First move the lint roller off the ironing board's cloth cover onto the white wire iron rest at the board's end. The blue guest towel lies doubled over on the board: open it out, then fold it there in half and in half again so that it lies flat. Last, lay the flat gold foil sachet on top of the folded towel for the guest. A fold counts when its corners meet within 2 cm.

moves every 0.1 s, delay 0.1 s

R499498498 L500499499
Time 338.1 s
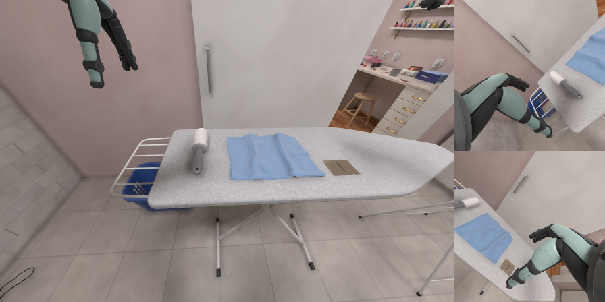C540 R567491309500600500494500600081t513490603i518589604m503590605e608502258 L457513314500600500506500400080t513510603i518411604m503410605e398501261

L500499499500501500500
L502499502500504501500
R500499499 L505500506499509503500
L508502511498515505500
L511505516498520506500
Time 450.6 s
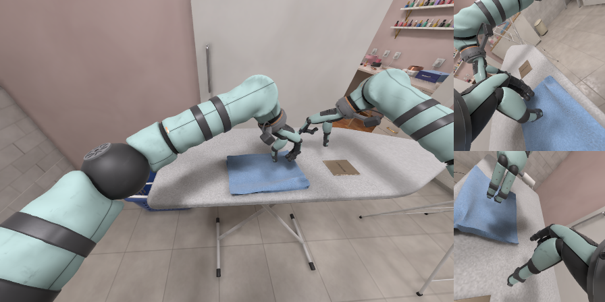C540 R571571353500600500415500553055t513493604i513585605m505537563e612546276 L535571332500600500402500481029t513482604i518440605m504440605e451545293

R516494490500517500500t500501500i500499500 L467494511
R516496490500518500500t500502501i500497501 L468496511
R516496491500518500500t500507502i500492502m500500499 L469497512
R516498491500517500500t500501500i500502499m501500500 L469499512500499500500
R515499491500517500500t500509501i500494501m500500499 L470501512
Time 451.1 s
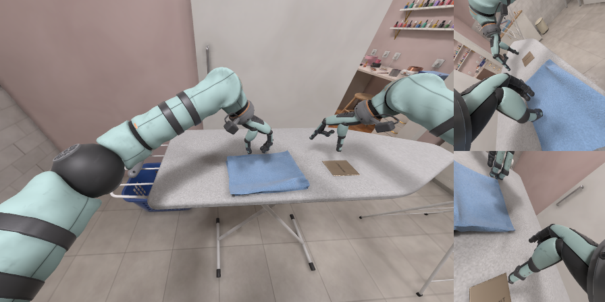C540 R580570349500600500437500578047t513498606i513579607m505537562e621542265 L518570339500600500402500480029t513482604i518440605m504440605e439547294

R515499490500518500500t501518501i501484501m500500497 L470501512500499501500
R515499490500518500500t501525500i501478500 L470501512
R516500491500517500500t500490498i500512497m500500501 L470501512500499500500
R516500491500517500500i499522497 L470502512500499500500
R515500491500517500500 L470502512500499500500
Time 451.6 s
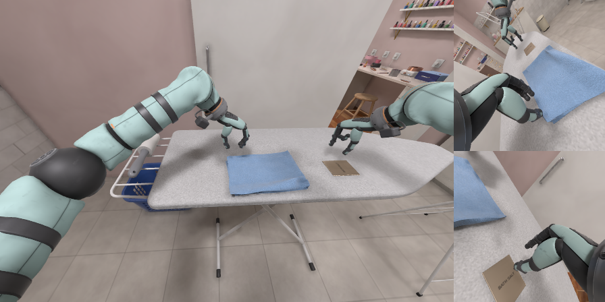C540 R589571344499600500467499594039t513503606i513573608m505537561e625537255 L502572347500600500402500478029t513482604i518440605m504440605e431549293

R514501491500517499500m500500501 L470501512500499500500
R513503491500516499500 L470502512
R510507493500512500500t500499500 L473503510
R507510495500508500500 L478502508
R504510497500505500500 L485501506
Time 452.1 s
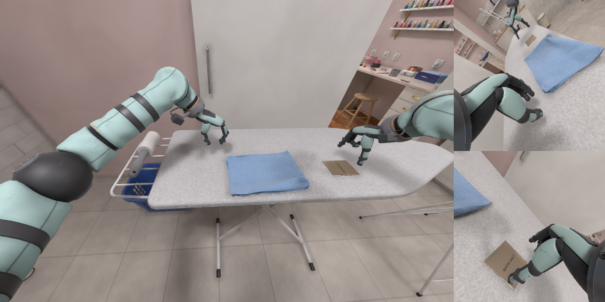C540 R596575341500600501492499600052t513495604i513581606m505537562e627534249 L488573353500600500403500477029t513482604i518440605m504440605e426550292

R501507498 L490501503
hold
L498498498500499500500
L499498498
hold
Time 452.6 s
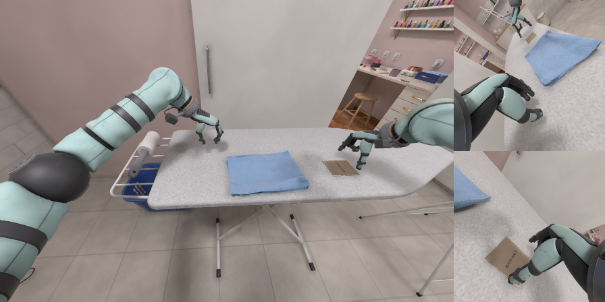C540 R596577341500600500494499600052t513495605i513581606m505537562e627534248 L485574355500600500403500477029t513482604i518440605m504440605e425550292

hold
hold
R499498500 L500499499
hold
hold
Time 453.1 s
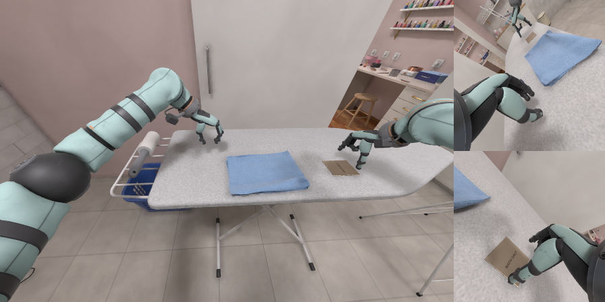C540 R596577341500600500494500600052t513495605i513581606m505537562e627534249 L485574355500600500403500477029t513482604i518440605m504440605e425550292

hold
R500500499
R499502499
R499504499
R499507499
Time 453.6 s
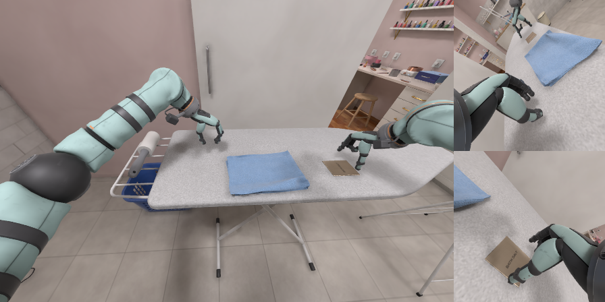C540 R596579341500600500494500600052t513495605i513581606m505537562e627535249 L485574355500600500403500477029t513482604i518440605m504440605e425550292

R499509499499500499500
R499511499
R499512499
R498512498
R499510498
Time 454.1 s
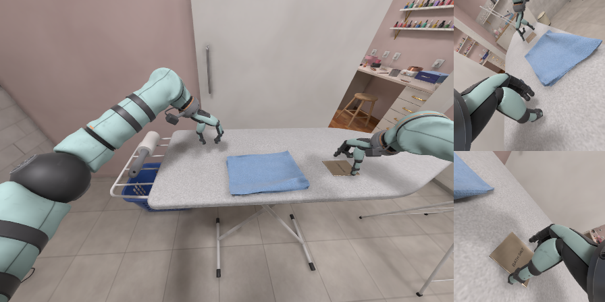C540 R596586341500600499494501600052t513495605i513581606m505537562e627537250 L485574355500600500403500477029t513482604i518440605m504440605e425550292

R499509499
R499506499
R499503499
Ri500503499
R500502499
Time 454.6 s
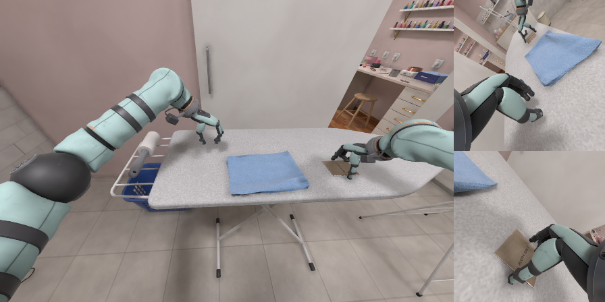C540 R596589341500600500494500600052t512495604i512582606m505537562e627538250 L485574355500600500403500477029t513482604i518440605m504440605e425550293

Ri500503499
Ri500504498
Ri501504498
Ri501504498
Rt500502500i500502499
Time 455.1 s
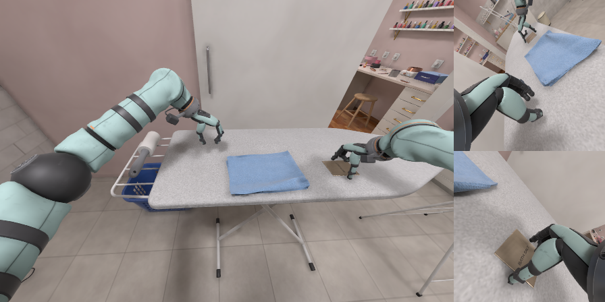C540 R596589342500600500494500600052t513495604i513582606m505537562e627538250 L486574355500600500403500477029t513482604i518440605m504440605e425551293

Rt500505497i500499498
hold
R500503499t500506496i500498498
Rt500503499i500495499
R500502499t500506500i500491501m500500499
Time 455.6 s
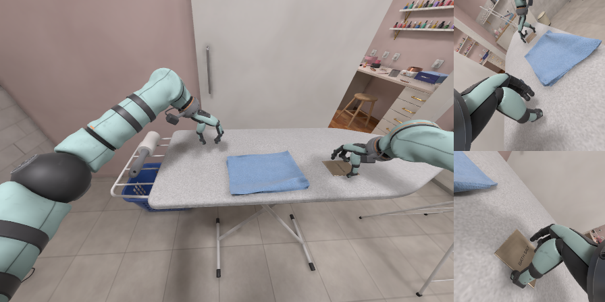C540 R596589342500600501494500600047t513500601i512583603m505537562e627538250 L486574355500600500403500477029t513482604i518440605m504440605e425550293

Rt501507501i501489501m500500497
R500503498
R500505498t500504500m500500497
Rm500500497
hold
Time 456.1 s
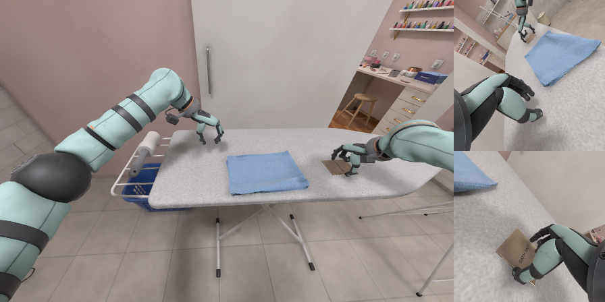C540 R596589342500600500494500600041t513505602i512581603m505537559e628538251 L486574355500600500403500477029t513482604i518440605m504440605e426551293

R500502499
R501500499m500500497
R501495498
R500490498
R499482498m500501499
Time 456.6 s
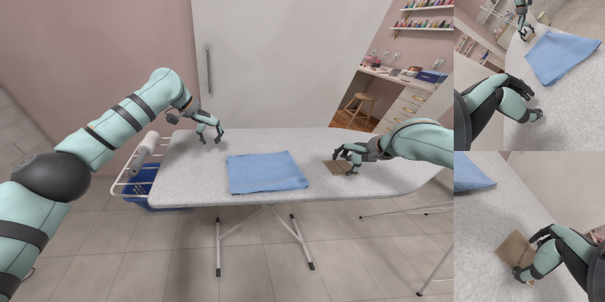C540 R596587341500600499494501600036t513507602i513574604m505537555e627537249 L486574355500600500403500477029t513482604i518440605m504440605e425550292

R499477498
R499479499
R499483499t500496496i499502493m500499508
R499490499t500498494
Rt500499494i500501493
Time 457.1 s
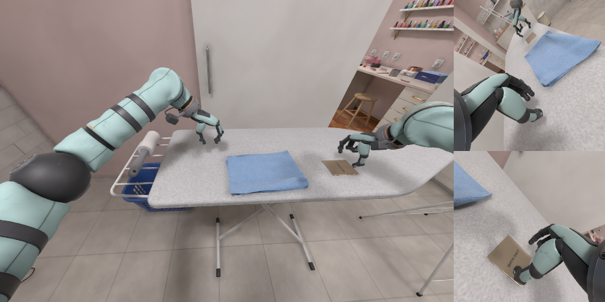C540 R596579341500600499494501600038t513505598i513573599m505536560e627535249 L485574355500600500403500477029t513482604i518440605m504440605e425550292

Rt500503494i500498494
Rt500502499i500498500
Rt500506499i500495500m500500498
Rt500501500i500499500m500500501
Rt500502499i500497498m500500499
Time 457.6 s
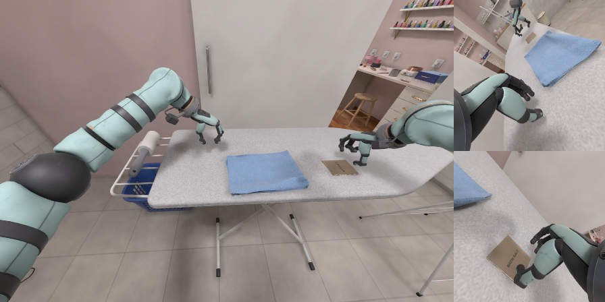C540 R596579341500600499494501600031t513509594i513569596m505536561e627535249 L485574355500600500403500477029t513482604i518440605m504440605e425550292

R499500499t500500501i500500499m500501500
R498503500501500500500t500497503i500503503m500501500
R498503500t500495504i500507505m500500501
R499501499t500494503i500507504
Rt500496502
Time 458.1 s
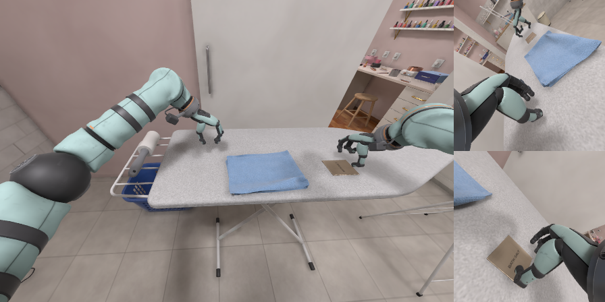C540 R596580342500600500494500600039t513505598i513575599m505537562e627536250 L485574355500600500403500477029t513482604i518440605m504440605e425550292

Rt500497501
hold
R499501499t500496504i500504504
R499504499
R499504499t500498503i500502503
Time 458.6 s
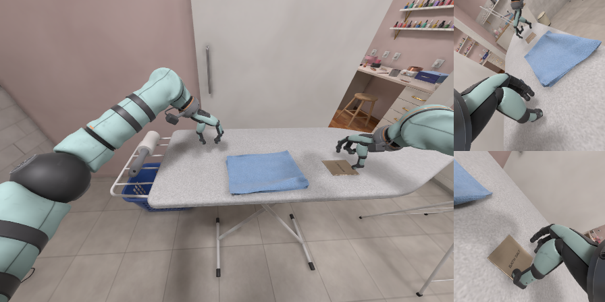C540 R596582342500600500494500600047t513499602i512581603m505537562e627536250 L485574355500600500403500477029t513482604i518440605m504440605e425550292

Rt500499501
R499499498
hold
Rt500499501i500500501
R499500499t500497502i500504502
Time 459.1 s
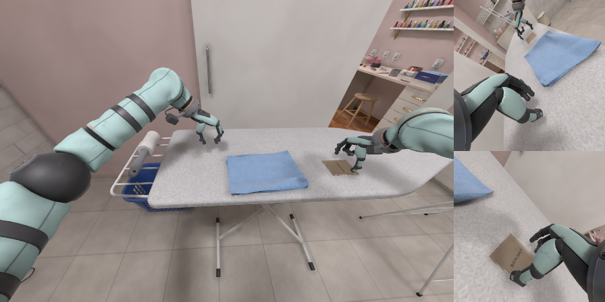C540 R596582341500600500494500600048t513498603i512580604m505537562e627536250 L485574355500600500403500477029t513482604i518440605m504440605e425550292

R499504499
R499504499t500497501
R500501499
hold
hold
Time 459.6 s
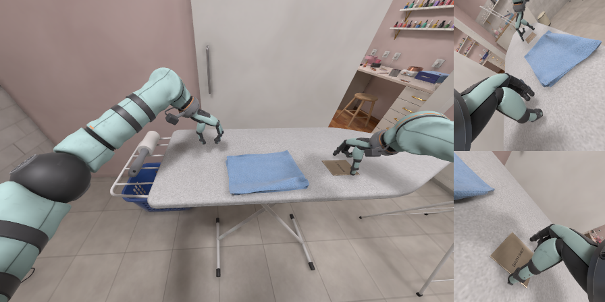C540 R596584342500600500494500600054t513494605i512584605m505537562e627537250 L485574355500600500403500477029t513482604i518440605m504440605e425550292

R499499499
R499501499
R499503499
R499506499
R499509499
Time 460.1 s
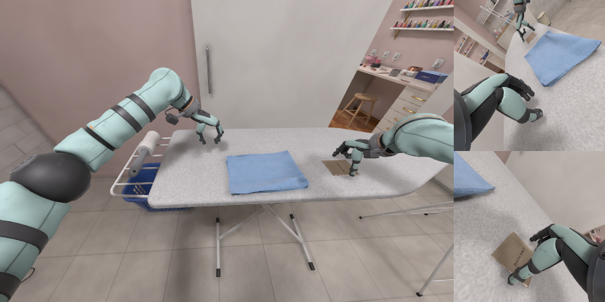C540 R596587342500600500494500600054t513494605i512584605m505537562e627537250 L485574355500600500403500477029t513482604i518440605m504440605e425550292

R499508498
R499505498
hold
hold
hold
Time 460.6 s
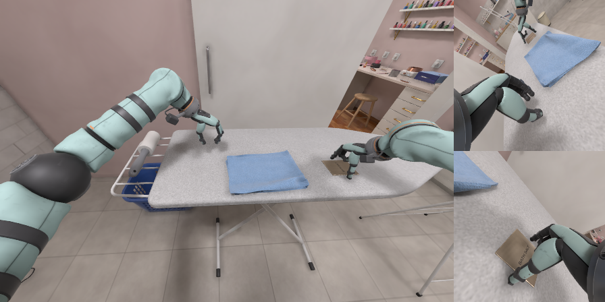C540 R596589342500600500494500600054t512494605i512585605m505537562e627538250 L486574355500600500403500477029t513482604i518440605m504440605e425550293

R500502499t501502500i501498500
Rt500504498i500495499
hold
Rt500507501i500493502
R500502499t501511502i501489502m500500497
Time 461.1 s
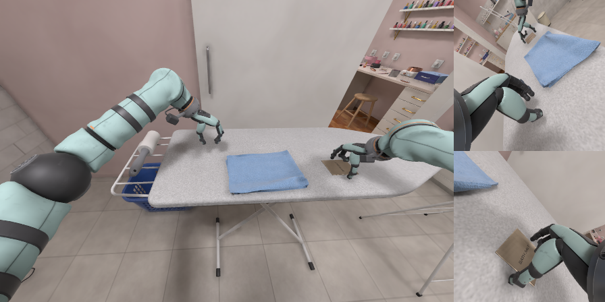C540 R596589342500600500494500600053t512495603i512584604m505537562e627538251 L486574355500600500403500477029t513482604i518440605m504440605e425550293

hold
Rt501510501
Rm500500497
hold
hold
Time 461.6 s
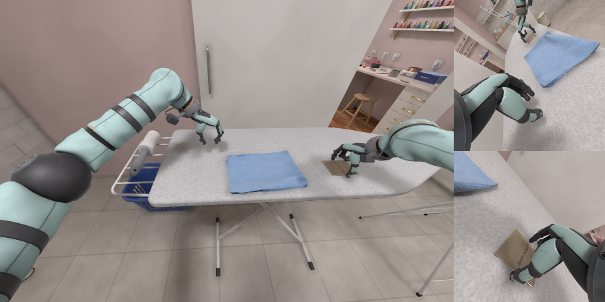C540 R596589342500600500494500600047t513499604i513579605m505537558e627538251 L486574355500600500403500477029t513482604i518440605m504440605e426551293

R500503499m500500497
R500502499
hold
hold
hold
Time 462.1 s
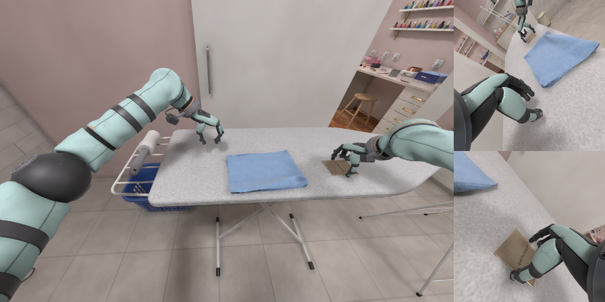C540 R596589342500600500494500600046t513500604i513579605m505537555e627538250 L486574355500600500403500477029t513482604i518440605m504440605e425550293

hold
hold
hold
hold
hold
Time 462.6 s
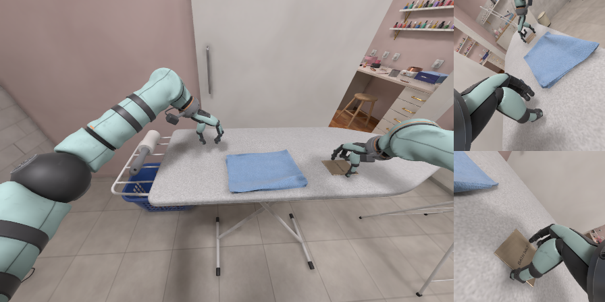C540 R596589342500600500494500600045t513501604i513579605m505537555e627538250 L486574355500600500403500477029t513482604i518440605m504440605e425550293

hold
R500501499
R500500499
R500499499
R500497498
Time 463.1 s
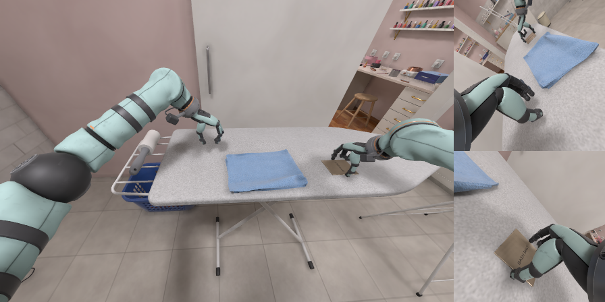C540 R596588342500600500494500600044t513501604i513579605m505537555e627538250 L486574355500600500403500477029t513482604i518440605m504440605e425550292

R500496498i500494500m500501499
R499495498
R499495499i500497500
R499494499
hold
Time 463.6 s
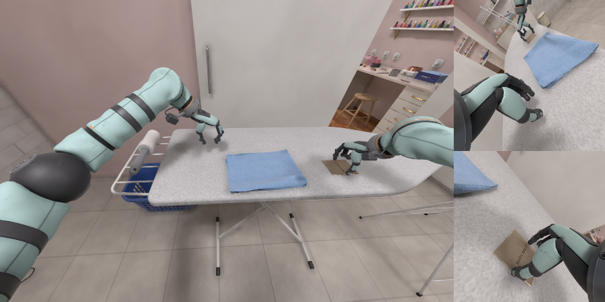C540 R596587342500600500494500600038t513505605i513573605m505538554e627537250 L485574355500600500403500477029t513482604i518440605m504440605e425550292

Rt500496496i500503494m500499509
Rt500498496i500504497
Rt500499500i500501500m500499505
Rt499498498i499501497m500500502
Rt500499499i500500499
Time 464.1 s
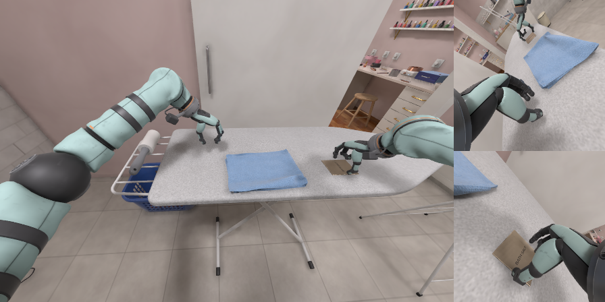C540 R596587341500600500494500600041t513503602i513576603m505536561e627537250 L485574355500600500403500477029t513482604i518440605m504440605e425550292

Rt500498498i500503498
Rt500500499i500501500
Rt500504500i500496500m500500499
R499499499t500501499i500499500m500501500
R499501500t500502500i500497500m500500499
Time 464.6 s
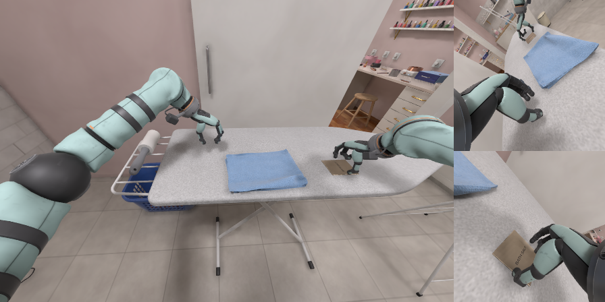C540 R596587342500600500494500600039t513504601i513575601m505536562e627537250 L485574355500600500403500477029t513482604i518440605m504440605e425550292

R499501501t500503500i500496500m500500497
R499500500
Rm500500497
Rm500500497
hold
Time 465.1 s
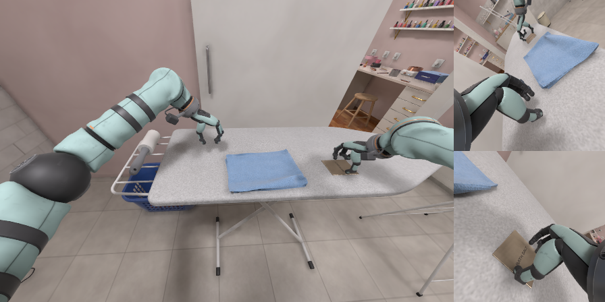C540 R596588342500600500494500600034t513507600i513571601m505537558e627538250 L485574355500600500403500477029t513482604i518440605m504440605e425550292

Ri500501500
Rt499498500i500503500m500500501
Rt498495500i500506500m500500504
Rt499494500i500506500m500500505
Rt499495500m500500504
